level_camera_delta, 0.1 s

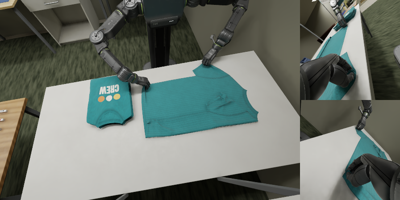R -105 803 515, 0 100 0, 99 0 15, 0, tips 14 41 99, 17 51 104, 3 50 103, -10 50 102, -23 52 92. L 342 803 693, 0 100 -1, 77 0 64, 0, tips 14 -39 100, 17 -51 104, 3 -49 103, -10 -50 102, -23 -52 92. Base. Camera 815, -7 89 45, 100 8 0

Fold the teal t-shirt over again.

R502504499500500500500t500503500i500491498m500498501r500497500l500497500 L499504498501500500500t500496499i500509498m500502501r500502500l500503500 B500500500
